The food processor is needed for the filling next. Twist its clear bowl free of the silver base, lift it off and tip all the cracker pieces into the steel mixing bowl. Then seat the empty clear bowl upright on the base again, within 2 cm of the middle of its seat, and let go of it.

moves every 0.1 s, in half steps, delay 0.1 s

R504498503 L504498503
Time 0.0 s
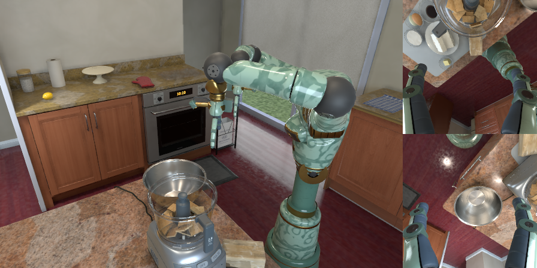C528 R531598487500600500479500402083t500451596i500549597e551564547 L509584412500600500521500598083t500550596i500451597e568551392

hold
L504498507506498504500
L501498515515494508500e504500498
L499498525525490510500e507500496
L497494535534486514500e512504492
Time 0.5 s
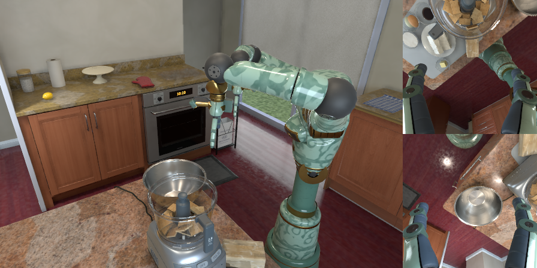C528 R531598487500600500479500402083t500451596i500549597e551564547 L508584413497600506519495598083t500550596i500451597e569551392

L493488544544482516500e515506490
L492478551556476517500e518508487
L489466555567468518500e523512484
L485452555577462515500e525516483
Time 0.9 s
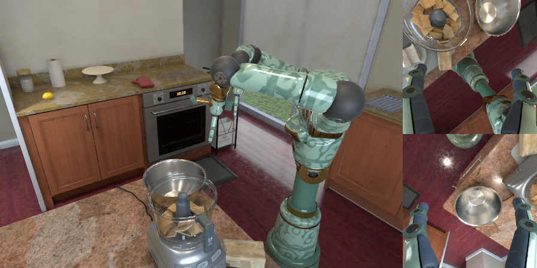C528 R531598487500600500479500402083t500451596i500549597e551564547 L506582423484592536508464593083t500550596i500451597e573553389

L482438549587456512500e524520481
L480424537595450506500e526522480
L478412518603446500500e525528478
L473410496610444492500e521532480
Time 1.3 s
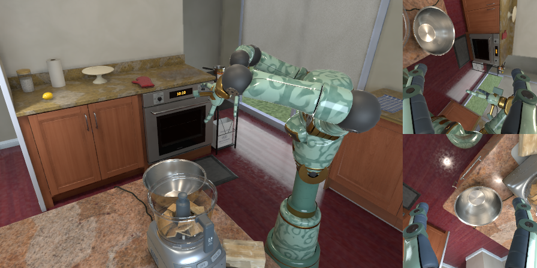C528 R531598487500600500479500402083t500451596i500549597e551564547 L501568433458552574488415552083t500550596i500451597e580557385

L469418471615442480500e519538479
L468434446619442469500e515538481
L468460429621444459500e513540482
L471494421621446450500
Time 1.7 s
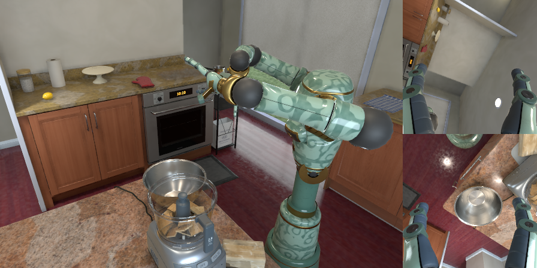C528 R531598487500600500479500402083t500451596i500549597e551564547 L493550427427495568470413462083t500550596i500451597e585564380

L476530425616450441500e504542487
L485566438610456433500
L495596460601460424500e495536491
L508612476584462422500e492534493
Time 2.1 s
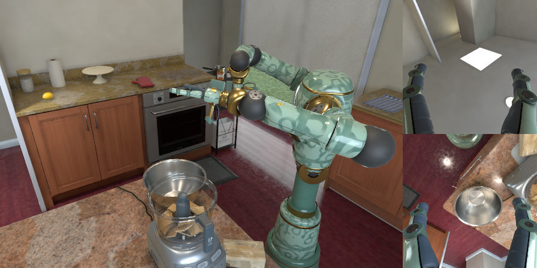C528 R531598487500600500479500402083t500450596i500549597e551564547 L487556410404492525475491404083t500550596i500451597e586573378

L521622476555464423500e494524496
L534620465527464424500e499512498
L546612459508468427500e497510499
L556600465501476430500e499508498
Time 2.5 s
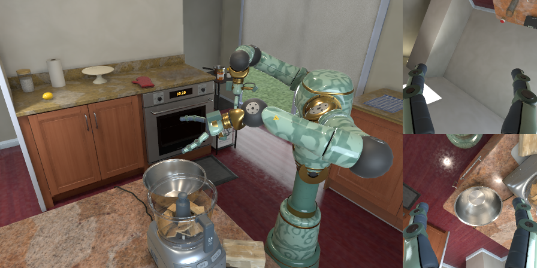C528 R531598487500600500479500402083t500451596i500549597e551564547 L490583403409541503514538409083t500550596i500451597e586578377

L563584473499482436500e497508499
L563568479499486440500e497506499
L561554487499492449500e496506500
L555540493499496458500
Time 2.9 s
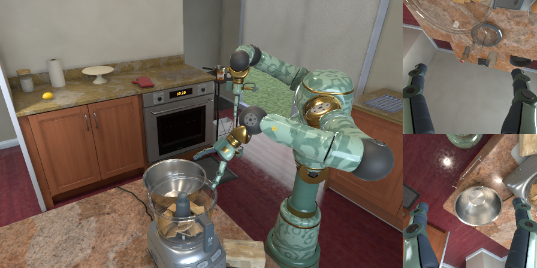C528 R531598487500600500479500402083t500451596i500549597e551564547 L503603396440580491544524413083t500550596i500451597e587579376

L545526495499496467500
L534518496501498475500
L521510501500500487500
L510502502500500496500
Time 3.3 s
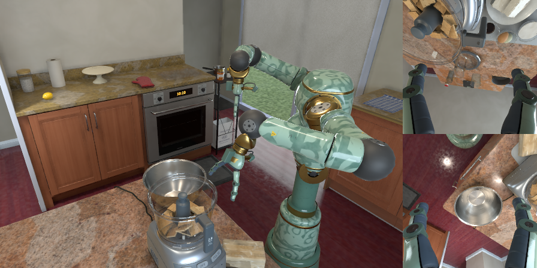C528 R531598487500600500479500402083t500451596i500549597e551564547 L513610394463592490551511414083t500550596i500451597e587579376

hold
hold
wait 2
L504498503
L506496504
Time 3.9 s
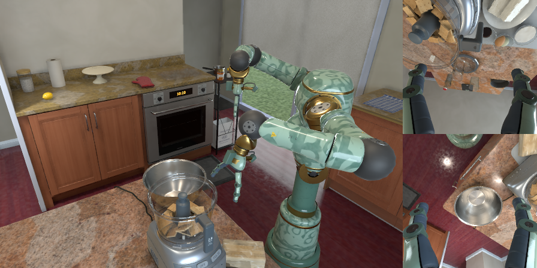C528 R531598487500600500479500402083t500450596i500549597e551564547 L514611394465593490551510414083t500550596i500451597e587579376

L506496504
hold
hold
R506500504 L498514501t500497500i500505500
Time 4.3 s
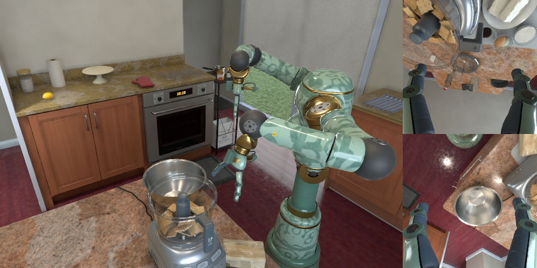C528 R531598487500600500479500402083t500451596i500549597e551564547 L514610395465593490551510414083t500550596i500451597e588578376

R508500507 L493534499t500495500
R512498510 L487556497500498500500t500495500i500505500
R516498514 L483572497t500496500i500504500
R518498518 L478578496t500496500i500504500
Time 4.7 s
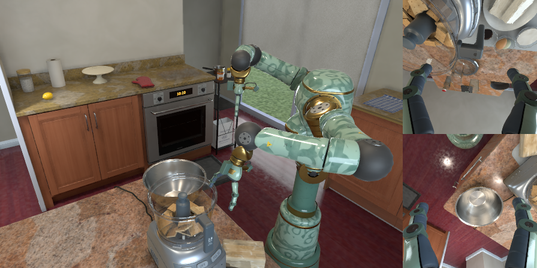C528 R532598488500600500479500402083t500450596i500549597e551564548 L511620394465593490552510415077t500544597i500456597e586579376

R522500520 L475576495502500499500t500497500i500504500
R524500521 L478570496t500497500i500504500
R524498521 L480562496t500497500i500504500
R525498523 L485552496t500497500i500504500
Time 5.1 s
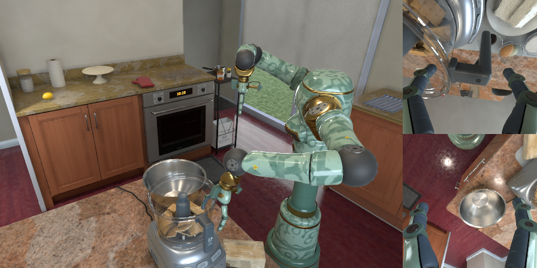C528 R536598492500600500479500402083t500450596i500549597e553564552 L505636392466594491552511415068t500540597i500461597e580583377

R525498523 L487542497t500497500i500504500
R524498521 L491528500t500503500i500504500
R522500520 L496516500i500504500
R521500519 L500506500i500504500
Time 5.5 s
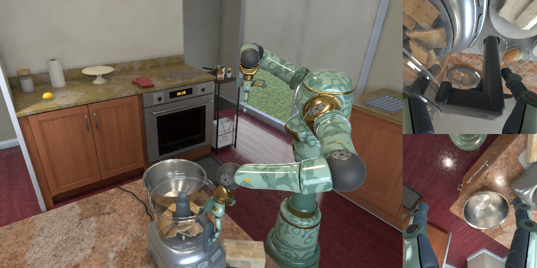C528 R541598497500600500479500402083t500450596i500549597e555565557 L502645392466594491552511415063t500539597i500466597e576587377

R519498515 Lt500498500i500501500
R513498512 Lt500483500i500520498
R508498507 Lt500469496i500538488
Lt500465491i500548476
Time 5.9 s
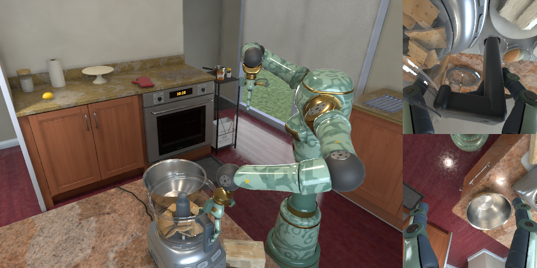C528 R544598500500600500479500402083t500450596i500549597e557565560 L502645392466593491552511415056t500534597i500468597e575587377

Li500548476
Lt500466490i500548474
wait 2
Li500548476
R505500502
R506498504
hold
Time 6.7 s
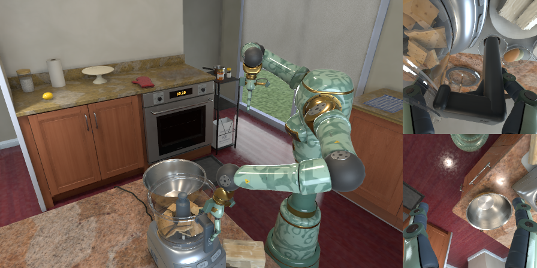C528 R544598500500600500479500402083t500450596i500549597e557565561 L502645392466593491552511415054t500533597i500468596e575587377

hold
hold
L506500504500496500500
L510500506500492500500
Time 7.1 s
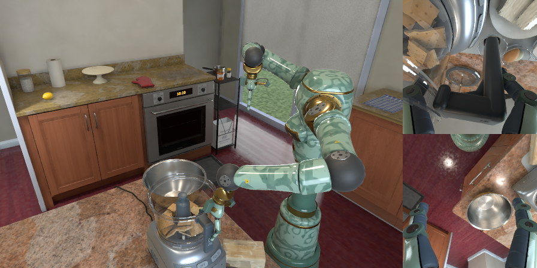C528 R544598500500600500479500402083t500450596i500549597e558565561 L502645392466593491552511415054t500533597i500468596e575587377

L517502512500486500500
L524502517500478500500
L530502523500472500500
L531502527500470500500
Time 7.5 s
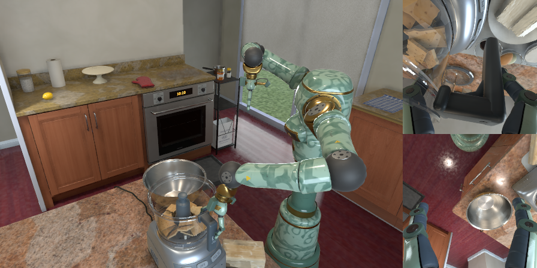C528 R544598500500600500479500402083t500450596i500549597e558565561 L505646393467593486562511422054t500533597i500468596e576587377

L530502528500468500500
L528502529500466500500
L527502531500466500500
L524500530500470500500
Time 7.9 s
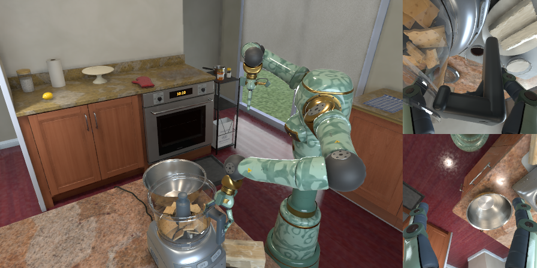C528 R544598500500600500479500402083t500450596i500549597e558565561 L510646399470593479578511439054t500533597i500468596e576587377

L519500524500476500500
L513500516500482500500
L509500509
hold
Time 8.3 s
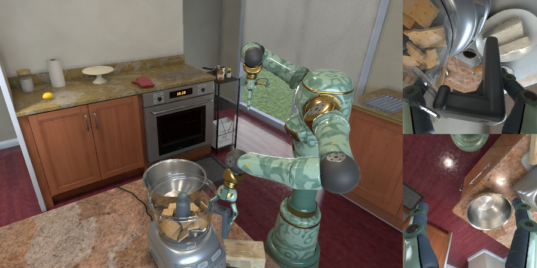C528 R544598500500600500479500402083t500450596i500549597e558565561 L513646403474593474587511452054t500533597i500468596e574589378

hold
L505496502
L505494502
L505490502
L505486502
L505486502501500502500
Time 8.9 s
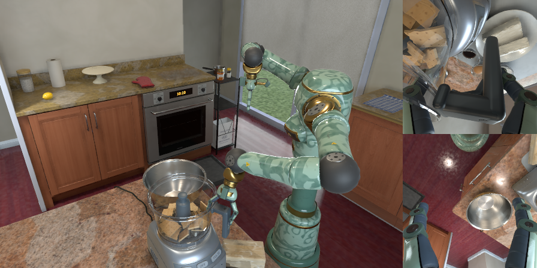C528 R544598500500600500479500402083t500450596i500549597e558565561 L513645403474593474587511452054t500533597i500468597e574589378

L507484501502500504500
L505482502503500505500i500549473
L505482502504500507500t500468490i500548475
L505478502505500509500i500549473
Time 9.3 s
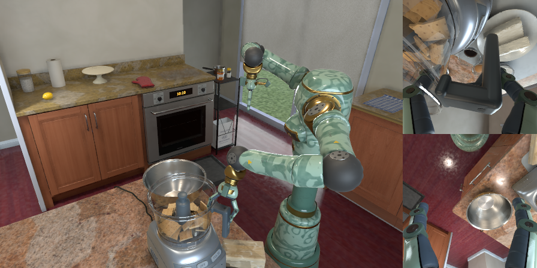C528 R544598500500600500479500402083t500450596i500549597e558565561 L513643403472593476587513452052t500532596i500469597e575587378

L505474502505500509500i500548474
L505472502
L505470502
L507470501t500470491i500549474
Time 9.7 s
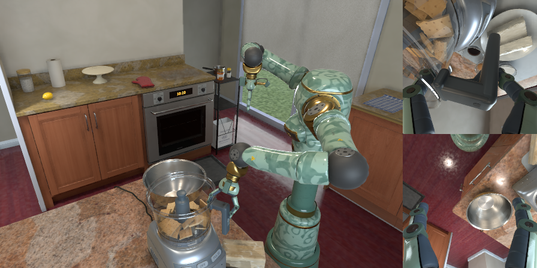C528 R544598500500600500479500402083t500450596i500549597e558565561 L513639403469592478586517452052t500530596i500467597e577585377

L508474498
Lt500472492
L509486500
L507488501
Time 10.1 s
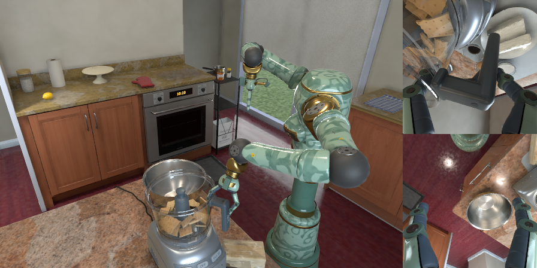C528 R544598500500600500479500402083t500450596i500549597e558564561 L513636403469592477586517452052t500529596i500466598e578585377

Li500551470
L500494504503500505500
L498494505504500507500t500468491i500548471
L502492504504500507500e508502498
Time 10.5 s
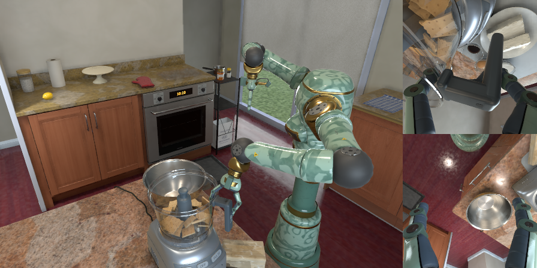C528 R544598500500600500479500402083t500450596i500549597e558565561 L513636403468592478586518453052t500534596i500471598e578584377

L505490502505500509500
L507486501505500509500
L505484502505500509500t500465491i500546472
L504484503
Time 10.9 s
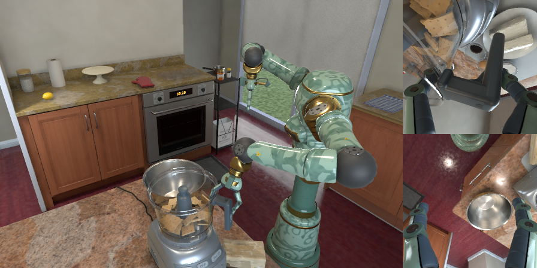C528 R544598500500600500479500402083t500450596i500549597e558565561 L514634403465592480585522453052t500534596i500471598e580584377

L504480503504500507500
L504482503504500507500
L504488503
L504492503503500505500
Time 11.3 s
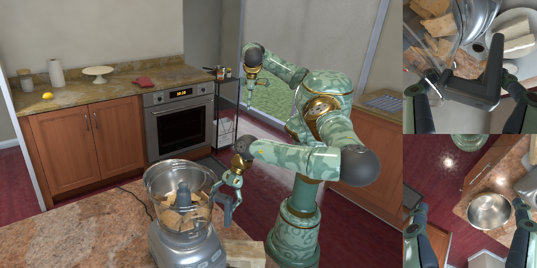C528 R544598500500600500479500402083t500450596i500549597e558565561 L514632403463591481585524453052t500534596i500471598e581583376

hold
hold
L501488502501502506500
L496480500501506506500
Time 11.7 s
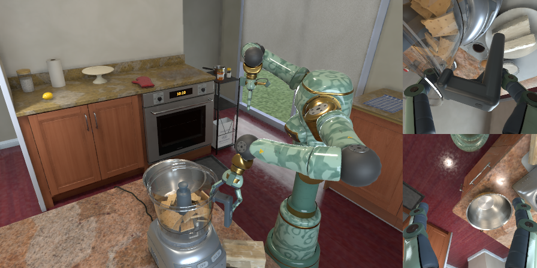C528 R544598500500600500479500402083t500450596i500549597e558565561 L514632403463591481585525453052t500534596i500471598e582583376

L484476495499518507500
L470474490498532505500
L456470493496542500500
L447470498493546495500
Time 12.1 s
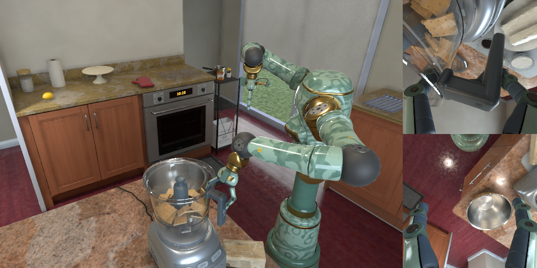C528 R544598500500600500479500402083t500450596i500549597e558565561 L508627401459590486575524438052t500534596i500471598e581583376

L438470507489546492500
L436468515487544491500
L433468523485542492500
L432468530483542493500e408530544
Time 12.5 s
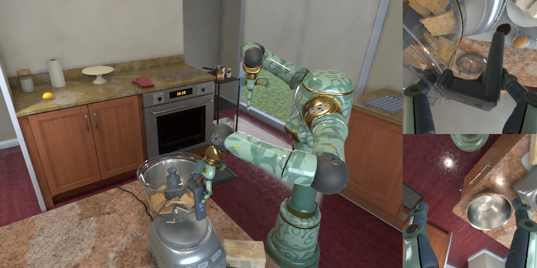C528 R544598500500600500479500402083t500450596i500549597e558565561 L494622403464593490551511415052t500534596i500471598e569590380

L431470537479542493500e407522556
L434470542478540496500e412508560
L437472548478538496500e421502565
L438472551476538497500e423492570
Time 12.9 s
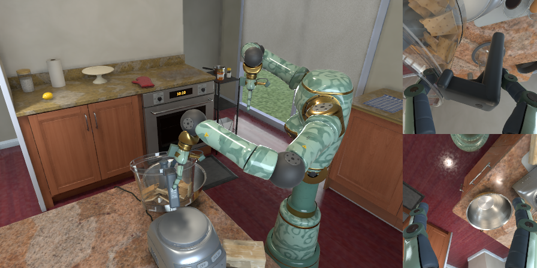C528 R544598500500600500479500402083t500450596i500549597e558565561 L478617410466593484523491403052t500534596i500471598e550595390

L439474557475538499500e433486572
L443474560474536502500e440484573
L448476562472536503500e449482573
L454476564470536504500e456482572
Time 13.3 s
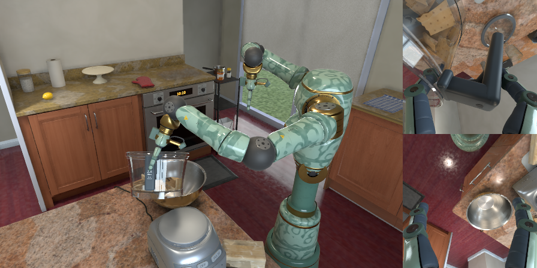C528 R544598500500600500479500402083t500450596i500549597e558564561 L464612422462589474495470405052t500533596i500470598e536593405

L457478566471534505500i500545473e463480568
R505500502 L463480568471534508500
L471480566472534512500
L479482564474532511500
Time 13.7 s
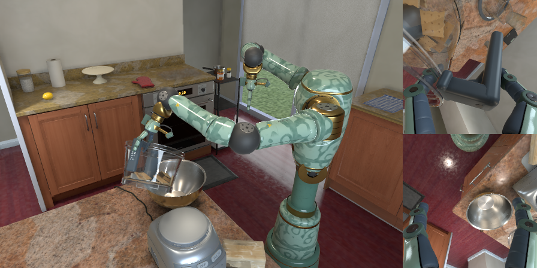C528 R544598500500600500479500402083t500450596i500549597e558565561 L453608437449579465473447419052t500533596i500470598e529590419

L485486555477526512500
L491490545480522510500
L497492530488514506500
L502494517495508503500
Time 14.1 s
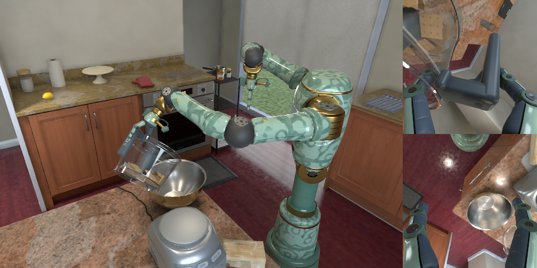C528 R544598500500600500479500402083t500450596i500549597e558565561 L449606447437568463464432436052t500531596i500469598e527589425

L505496509498504501500t500468491
L506496504499502498500
hold
hold
